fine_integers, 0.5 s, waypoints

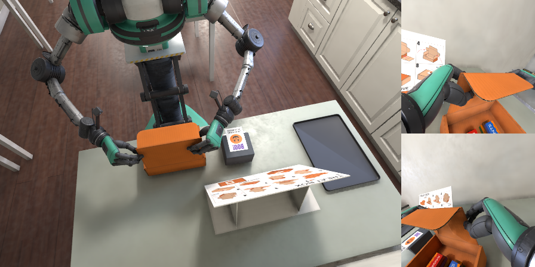R 559 -118 191, 16 87 -47, 96 -3 28, 0, tips 16 43 121, 21 58 125, 5 54 122, -10 43 56, -22 42 51. L 569 69 187, 5 -87 -49, -96 9 -26, 5, tips 15 -35 123, 24 -57 125, 6 -53 123, -10 -42 59, -22 -41 53. Base. Camera 961 46 927, -51 8 -86, 21 98 -4
55900,-11823,19099,-15235,-17495,-12062,0,1564,4326,12071,2083,5774,12452,534,5439,12154,-1015,4259,5583,-2187,4204,5093,56851,6940,18717,14214,-18214,11090,476,1543,-3514,12330,2351,-5654,12472,600,-5327,12314,-989,-4157,5874,-2164,-4078,5328,0,0,0

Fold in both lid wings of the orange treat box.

55702,-11498,18950,-14852,-17643,-11191,868,1527,3456,12176,2002,6451,12496,626,6139,12245,-1015,4259,5684,-2139,4183,5118,56506,7512,18633,13037,-18982,9535,1877,1528,-2691,12355,2360,-6600,12490,586,-6428,12417,-987,-4162,6133,-2138,-4086,5452,-1,-5,-2
